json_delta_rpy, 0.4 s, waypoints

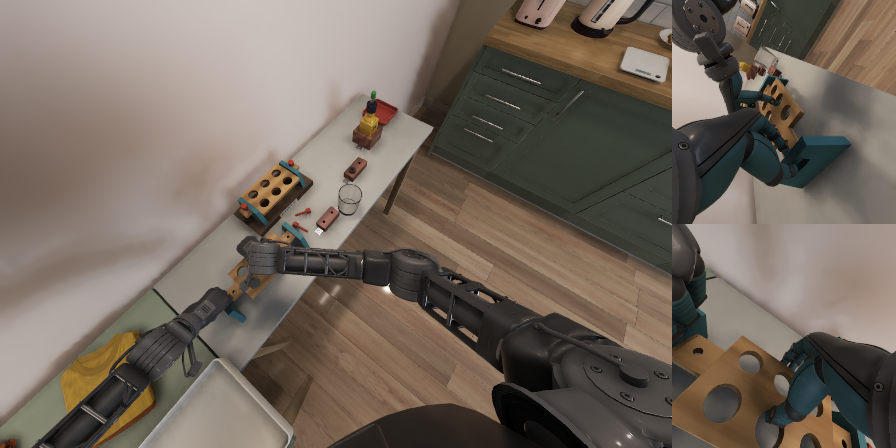R 516 138 933, 1 0 -100, 88 48 1, 65, tips 15 6 125, 24 86 126, 6 86 125, -10 43 56. L 420 264 950, 35 19 -92, -47 88 1, 5, tips 19 -32 124, 21 -58 126, 7 -44 63, -10 -43 56. Base. Camera 216 -23 1655, 40 -16 -90, -38 -92 0

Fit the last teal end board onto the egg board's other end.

{"right": {"position": {"x": 0.2, "y": 0.1, "z": 0.5}, "rotation": {"roll": 0.2, "pitch": 0.4, "yaw": 0.0}, "grip": 0.53, "thumb": {"thumb_x": -0.2, "thumb_y": 21.0, "thumb_z": -1.8}, "index": {"index_x": -1.1, "index_y": -9.1, "index_z": -0.3}, "middle": {"middle_x": -0.4, "middle_y": -10.8, "middle_z": -1.8}, "ring": {"ring_x": -0.2, "ring_y": -0.8, "ring_z": 0.8}}, "left": {"position": {"x": 3.5, "y": -4.7, "z": -0.1}, "rotation": {"roll": -0.4, "pitch": -3.1, "yaw": 0.8}, "grip": 0.00, "thumb": {"thumb_x": 2.9, "thumb_y": -20.3, "thumb_z": -7.1}, "index": {"index_x": -1.0, "index_y": 20.2, "index_z": -8.6}, "middle": {"middle_x": 0.0, "middle_y": 0.0, "middle_z": -0.1}, "ring": {"ring_x": 0.0, "ring_y": 0.9, "ring_z": 0.4}}}
